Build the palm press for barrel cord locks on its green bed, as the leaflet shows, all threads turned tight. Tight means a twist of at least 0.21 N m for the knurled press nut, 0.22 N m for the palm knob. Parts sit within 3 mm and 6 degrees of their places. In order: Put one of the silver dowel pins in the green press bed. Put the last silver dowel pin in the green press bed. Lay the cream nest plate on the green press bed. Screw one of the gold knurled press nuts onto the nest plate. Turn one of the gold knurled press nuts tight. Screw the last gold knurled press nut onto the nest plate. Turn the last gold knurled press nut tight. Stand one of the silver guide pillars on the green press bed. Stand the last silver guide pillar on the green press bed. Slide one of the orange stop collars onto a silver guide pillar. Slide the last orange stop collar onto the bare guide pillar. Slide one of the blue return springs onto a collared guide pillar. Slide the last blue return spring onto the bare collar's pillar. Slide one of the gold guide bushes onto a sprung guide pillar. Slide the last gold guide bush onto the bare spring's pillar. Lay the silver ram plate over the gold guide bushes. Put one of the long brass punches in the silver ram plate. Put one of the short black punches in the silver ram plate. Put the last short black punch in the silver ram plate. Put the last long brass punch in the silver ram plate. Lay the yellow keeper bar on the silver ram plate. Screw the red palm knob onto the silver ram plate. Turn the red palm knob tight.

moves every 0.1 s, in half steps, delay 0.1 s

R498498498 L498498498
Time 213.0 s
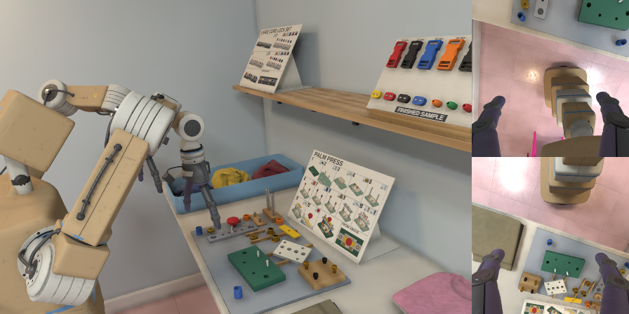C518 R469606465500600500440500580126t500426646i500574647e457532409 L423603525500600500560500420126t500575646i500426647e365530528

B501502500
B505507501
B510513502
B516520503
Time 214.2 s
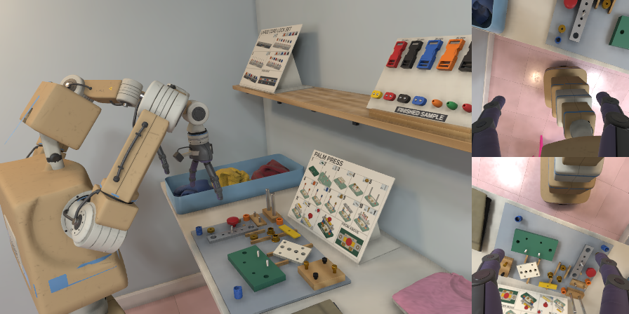C518 R468606512500600500438500578126t500426646i500574647e458532452 L420603570500600500562500422126t500575646i500426647e363530567

B544557508
B546560508
B544558508
B543557508
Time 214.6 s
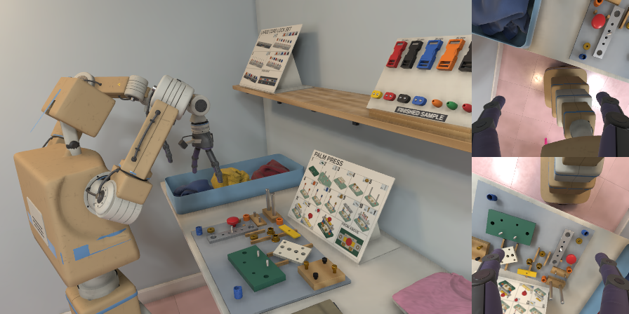C518 R467606545500600500436500577126t500426646i500574647e458532484 L417603601500600500564500423126t500575646i500426647e360530597

B541554508
B539552507
B536548507
B532542506
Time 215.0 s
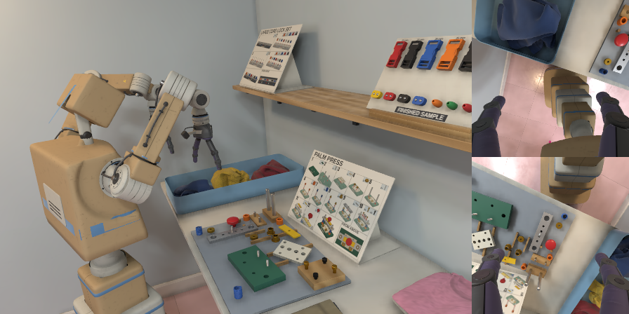C518 R464606575500600500434500575126t500426646i500574647e457532514 L413603630500600500566500425126t500575646i500426647e356530625

B528537505
B524531504
B519524504
B514517503
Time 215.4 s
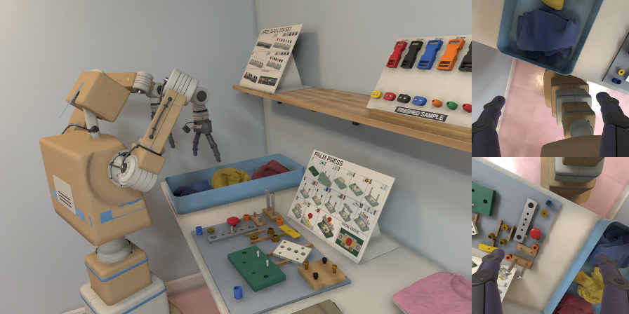C518 R462606594500600500433500574126t500426646i500574647e456532535 L410603649500600500567500426126t500575646i500426647e353530645

B508510501
hold
hold
hold
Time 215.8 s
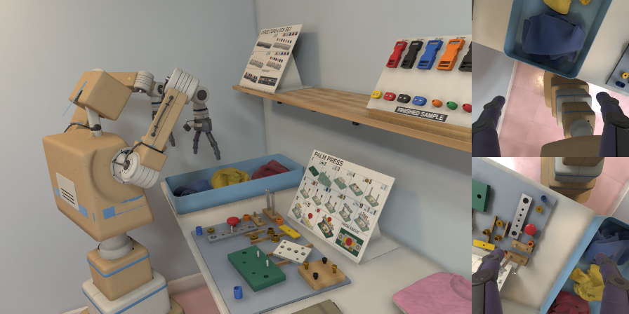C518 R462606599500600500433500574126t500426646i500574647e456532542 L410603654500600500567500426126t500575646i500426647e352530651

hold
hold
hold
hold
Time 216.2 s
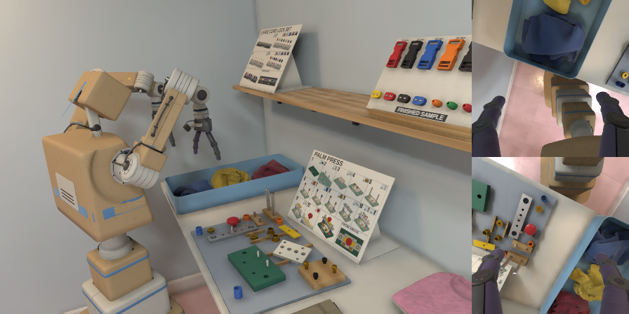C518 R462606599500600500433500574126t500426646i500574647e455532542 L410603654500600500567500426126t500575646i500426647e353530651

R508512497t500502500i500498500
R520528498t500512500i500488500
R534548500
R544564500t500511500i500489500
